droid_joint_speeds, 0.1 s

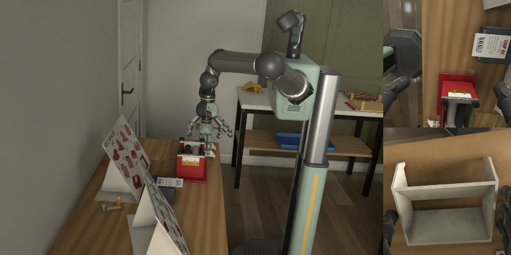R joints 92 36 -125 113 -58 -11 76, 428 -189 43, 0 0 -100, 5 100 0, 126, tips 0 -73 145, 23 71 146, 0 71 147, -23 71 147. L joints 135 55 -126 123 -78 22 -27, 440 297 307, -1 0 -100, 100 1 -1, 106, tips 0 69 145, 23 -102 129, 0 -54 146, -23 -104 128. Torso joints 816. Base. Camera 478 1834 909, 1 -94 -35, -100 -4 6

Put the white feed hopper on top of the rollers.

[-0.02, -0.01, 0.00, -0.02, 0.01, -0.01, -0.01, 0.00, 0.000, 0.000, 0.000, 0.000, 0.000, 0.000, 0.000, 0.000, 0.000, 0.000, 0.000, 0.000, 0.00, 0.00, 0.00, 0.00, 0.00, 0.00, 0.00, 0.16, 0.000, 0.000, 0.000, 0.000, 0.000, 0.000, 0.000, 0.000, 0.000, 0.000, 0.000, 0.000, 0.000, 0.000, 0.000, 0.00]
